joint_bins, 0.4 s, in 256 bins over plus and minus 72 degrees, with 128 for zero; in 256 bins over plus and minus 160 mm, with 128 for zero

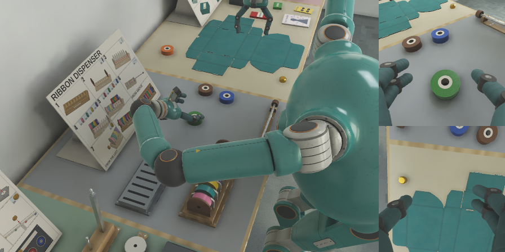R joints 115 116 -76 114 120 -94 17, 379 -402 989, -3 17 -98, 99 17 0, 87, tips 0 -52 146, 12 51 147, -12 52 147. L joints 94 47 -72 80 143 -61 -4, 489 -45 850, -38 -80 -47, -86 49 -15, 88, tips 0 52 146, 12 -54 146, -12 -51 146. Torso joints 382. Base. Camera 101 935 1750, 27 -68 -68, -93 -37 -1

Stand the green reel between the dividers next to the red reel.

128 128 128 128 128 128 128 175 128 128 128 128 128 128 128 128 128 124 124 128 126 125 130 125 177 128 128 128 128 128 128 128 128 128 128 128 128 128
